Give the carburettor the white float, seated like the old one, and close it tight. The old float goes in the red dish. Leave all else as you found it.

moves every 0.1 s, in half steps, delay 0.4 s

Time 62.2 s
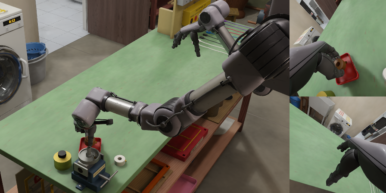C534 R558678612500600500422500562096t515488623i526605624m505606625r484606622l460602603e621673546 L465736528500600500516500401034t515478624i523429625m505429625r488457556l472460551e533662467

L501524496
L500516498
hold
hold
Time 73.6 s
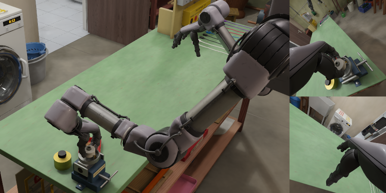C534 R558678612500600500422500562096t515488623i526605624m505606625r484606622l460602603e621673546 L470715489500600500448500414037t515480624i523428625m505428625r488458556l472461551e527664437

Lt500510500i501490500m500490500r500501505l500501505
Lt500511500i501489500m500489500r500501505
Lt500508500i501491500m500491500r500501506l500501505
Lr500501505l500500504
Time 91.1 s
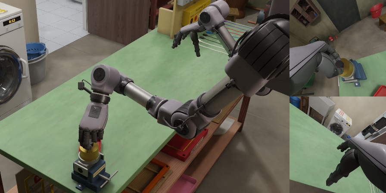C534 R558678612500600500422500562096t515488623i526605624m505606625r484606622l460602603e621673546 L470707489500600500532500595021t515472624i522435626m505437625r489460561l473462555e547666472

L500500500500604500500r500499498l500499498
L500500500502604500500m500510496
L500500500502604500500
L500500500500604500500
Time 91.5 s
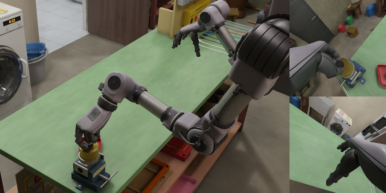C534 R558678612500600500422500562096t515488623i526605624m505606625r484606622l460602603e621672546 L470707489500600500584500554020t516472624i522435625m505437625r488459558l473461553e559673463

L500500500500606498500
L500500500502606498500
L500500498502604498500
L500500498500604498500
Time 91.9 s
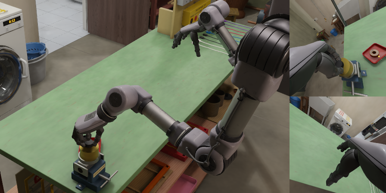C534 R558678612500600500422500562096t515488623i526605624m505606625r484606622l460602603e621672546 L470707489500600499598500481020t515472624i522436626m505437625r488458556l472461551e563677448

L500500500500606498500
L500500498501606496500
L500500498501604496500
L500500498500606498500
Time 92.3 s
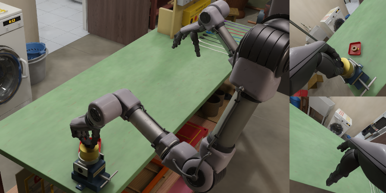C534 R558678612500600500422500562096t515488623i526605624m505606625r484606622l460602603e621673546 L470707489499600499565500424020t515472624i522436626m505437625r488458556l472461551e552675429

L500500498500606498500
L500500500498600498500
L500500500498592498500
L500498500498566498500
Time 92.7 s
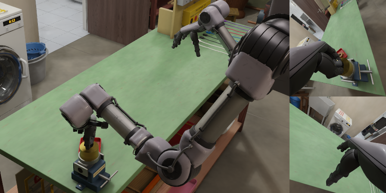C534 R558678612500600500422500563096t515488623i526605624m505606625r484606622l460602603e621673546 L470707489499600500484499401020t515472624i522436626m505437625r488458556l472461551e535668425

L500498500498532498500
hold
hold
hold
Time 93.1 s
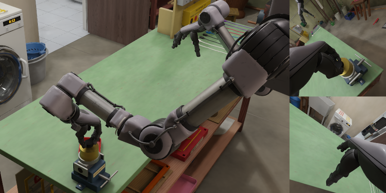C534 R558678612500600500422500562096t515488623i526605624m505606625r484606622l460602603e621673546 L470707489499600501429500430020t515472624i522436626m505438625r488458556l472461551e523661442

Lt501491497i500506498m500505498
L500500500t500499500i500501500m500501500
Lt500501500i500499500m500499500
L498500498500498500500i500499500
L498500498500492500500i500499500m500499500
L500500500500484500500t500501500i500499500m500499500
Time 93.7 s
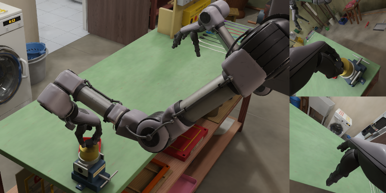C534 R558678612500600500422500562096t515488623i526605624m505606625r484606622l460602603e621673546 L470707489500600500420500441021t515473624i522436625m505438625r488458556l472461551e521659446

L500500500500460500500t500505500i500495500m500495500
L500500498500432500500t500505500i501494500m500493500r500501505l500501504
L500502498500408500500t500503500i500496500m500495500r500502506l501502505
L500502498500396500500t500499500i500499500r500502507l501502505
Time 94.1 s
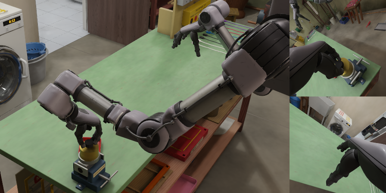C534 R558678612500600500422500562096t515488623i526605624m505606625r484606622l460602603e621672546 L470707489500600500422500437024t515474624i522434626m505435626r488458556l472461551e521659446

L502500500502392500500i500501500r500501505l500501504
L502500500502392502500r500500504l500500503
L502500502502390502500
L502500502502392502500
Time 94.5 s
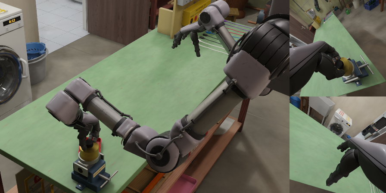C534 R558678611500600500422500562096t515488623i526605624m505606625r484606622l460602603e621673546 L470707489500600499465499406035t515479624i523428626m505429626r489460561l473462555e527664433

L500500502502390502500l500500501
L500500500500388502500
L500500500500392502500
L500500502498392502500
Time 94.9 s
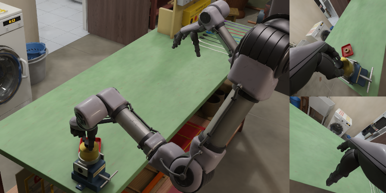C534 R558678611500600500422500562096t515488623i526605624m505606625r484606622l460602603e621672546 L470707489500600499533499406032t515477624i523429626m505429626r489460566l473463559e543671424

L502500502498388502500
L502500502498390502500
L500500500498390502500
L500498502498390500500
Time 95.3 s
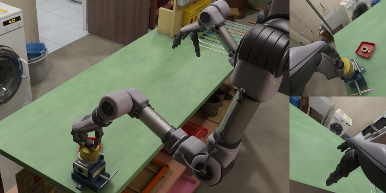C534 R558678612500600500422500562096t515488623i526605624m505606625r484606622l460602603e621673546 L470707489501600501595500468032t515477624i523429626m505429626r489460566l473463560e559677438

L500498502498392500500
L500498502498394500500
L500498500498402500500
L500498500498416500500
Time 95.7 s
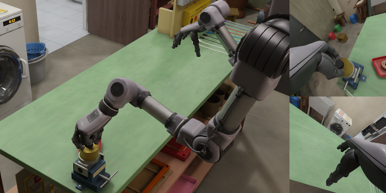C534 R558678612500600500422500563096t515488623i526605624m505606625r484606622l460602603e621673546 L470707489500600501589499546032t515477624i523429626m505429626r489460566l473463560e562675458

L500498500496450499500
L500498500498482500500
hold
hold
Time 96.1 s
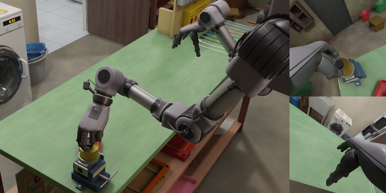C534 R558678612500600500422500563096t515488623i526605624m505606625r484606622l460602603e621673546 L470707489500600501542499591032t515477624i523429626m505429626r489460566l473463560e550668470

Lt500499500i500503500m500502500
L500500500500502498500t500496500i499507500m500506500
L500500500500504498500
L500500500500506500500t500496500i499507499m500506499
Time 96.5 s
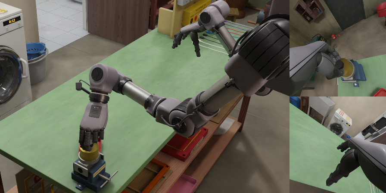C534 R558678612500600500422500562096t515488623i526605624m505606625r484606622l460602603e621673546 L470707489499600500520500598032t515477624i523429626m505429626r489460566l473463560e545665473

L500500500500512500500t500501500i500502499m500506499
L500500500500522500500
L502500502500546500500t500493498i500506498m500502499l500500499
L502500502500570500500t501484496i499509498m500504498r500500497l500500497
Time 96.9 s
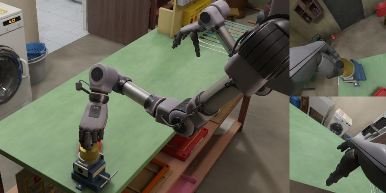C534 R558678612500600500422500562096t515488623i526605624m505606625r484606622l460602603e621673546 L470707489500600500522500598025t515474624i522435626m505435626r489460566l473463560e545665473

L502502502500590500500t501484496i499510497m500506497
L500502500500602500500t501484496i499512497m500508496r500500497l500500497
L500500500500608500500t502483495i499513496m500509496r500500497l500500498
L502500500502608500500t502482495l500500498
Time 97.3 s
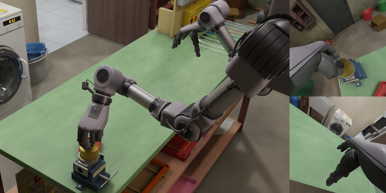C534 R558678611500600500422500562096t515488623i526605624m505606625r484606622l460602603e621673546 L470707489500600500545500589023t515474624i522435625m505437625r489460566l473463559e549668471

L502500500502608500500r500500497l500500498
L500500500502610500500r500499497l500499498
L500502500502608500500
L502500498502608500500r500499497l500499498
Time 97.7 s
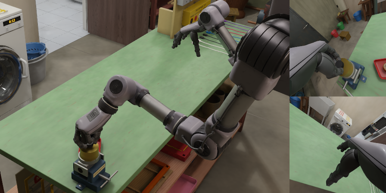C534 R558678612500600500422500562096t515488623i526605624m505606625r484606622l460602603e621672546 L470707489501600499594500535021t515472624i522436626m505437625r489460561l473463556e561674460

L502500500500606500500
L500502500500608498500
L500502498500608498500r500499499l500499499
L500500498500606498500
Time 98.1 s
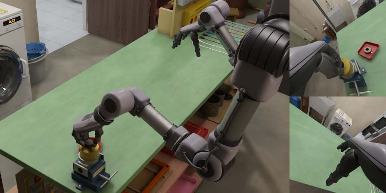C534 R558678612500600500422500562096t515488623i526605624m505606625r484606622l460602603e621672546 L470707489500600499591500458021t515472624i522436625m505438625r488459558l473462553e561677441

L500500498501608496500
L500500498501608496500
L500500498500608498500
L500500498500608498500
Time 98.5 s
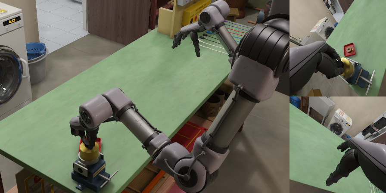C534 R558678612500600500422500562096t515488623i526605624m505606625r484606622l460602603e621672546 L470707489499600499534499406020t515472624i522436625m505438625r488458556l472461552e546672425

L500500498500600498500
L500500498498584498500
L500500498498550498500
hold
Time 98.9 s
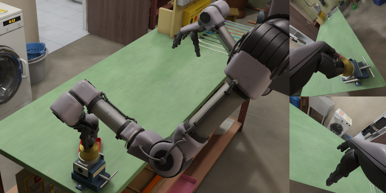C534 R558678612500600500422500563096t515488623i526605624m505606625r484606622l460602603e621673546 L470707489499600500458499409020t515472624i522436625m505438625r488458556l472461551e530665430

hold
hold
Lt501486496i499510497m500506498r500499500
Lt500495499i500503499m500502499r500499500
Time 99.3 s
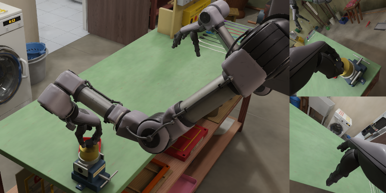C534 R558678612500600500422500562096t515488623i526605624m505606625r484606622l460602603e621673546 L470707489500600501420500441020t516472624i522436625m505438625r488458556l472461551e521659446

Lt500501500i500499500m500499500r500501500
L498500500500498500500r500501500
L500500500500492500500t500501500m500499500
L500500500500484500500t500501500i500499500
L500502498500460500500t500503500i500497500m500497500
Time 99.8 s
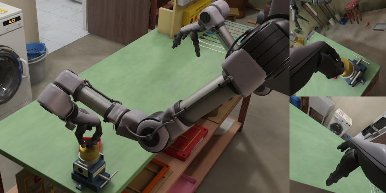C534 R558678612500600500422500562096t515488623i526605624m505606625r484606622l460602603e621673546 L470707489500600500420500441022t515473624i522435626m505437625r488457556l472461551e521659446

L500502498500432500500t500504500i500496500m500496500
L500502498500408500500t500503500m500497500
L500500500500398500500t500501500i500498500m500497500r500501503l500501503
L502500500502390500500t500499500r500501505l500501504
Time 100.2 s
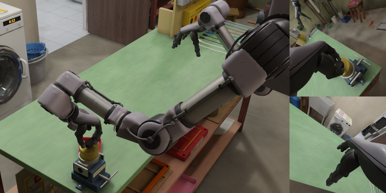C534 R558678612500600500422500562096t515488623i526605624m505606625r484606622l460602603e621673546 L470707489500600500425500434025t515475624i522434626m505435625r488458556l472461551e522659445

L502500500502390502500r500502506l500502505
L502500502502392502500m500499500r500501506l500501505
L499498504502390502500r500501505
L500500502502390502500
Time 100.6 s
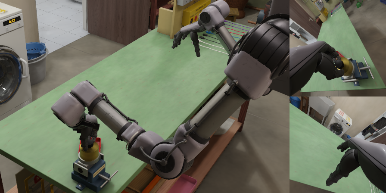C534 R558678612500600500422500562096t515488623i526605624m505606625r484606622l460602603e621673546 L469707489500600499484499401032t515478624i523430626m505431625r488459557l473461553e530665429

L500500500500388502500r500500502l500500501
L502500500500390502500
L502498500500390502500
L502500502498390502500
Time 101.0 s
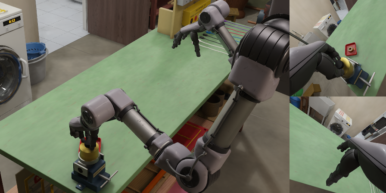C534 R558678612500600500422500562096t515488623i526605624m505606625r484606622l460602603e621672546 L469707489501600500559499419032t515477624i523430626m505430625r489460565l473462558e547673426

L500500502498388502500
L499498504498390502500
L500498502498392500500
L500500502498392500500
